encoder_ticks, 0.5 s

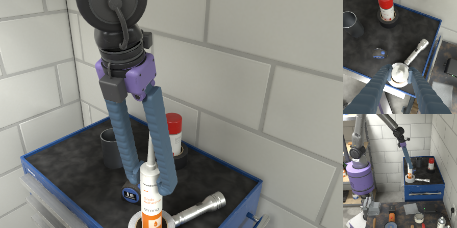R joints 63 14 123 17 31 -46, 358 -502 208, 23 -13 -96, -50 -87 -1, 48. Torso joints 286. Camera -143 -500 650, 87 -7 -49, -7 -100 2
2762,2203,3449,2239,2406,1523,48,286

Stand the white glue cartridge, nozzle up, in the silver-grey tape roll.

2763,2219,3458,2247,2387,1511,38,286
